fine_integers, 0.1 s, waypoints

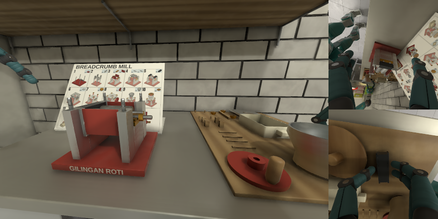R 275 -542 36, -1 1 -100, -97 26 1, 36, tips 0 -27 145, 12 25 146, -12 27 146. L 517 203 195, -6 -42 -91, 99 -13 0, 126, tips 0 75 146, 12 -74 146, -12 -74 147. Base. Head -20 14. Camera 196 -32 184, 91 -33 -24, -34 -94 0
27463,-54249,3632,19124,-24878,-224,3577,0,-2699,14540,1152,2503,14642,-1151,2673,14634,51706,20296,19484,21154,18588,-4714,12610,0,7520,14586,1151,-7393,14620,-1151,-7437,14652,0,0,0,-3485,2447

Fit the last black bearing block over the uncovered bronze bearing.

27463,-54227,3646,19121,-24883,-223,2524,0,-2054,14537,1151,2074,14693,-1151,2170,14632,51709,20292,19481,21239,18479,-4694,12610,0,7523,14566,1152,-7402,14613,-1152,-7446,14611,8,6,-3,-3485,2370
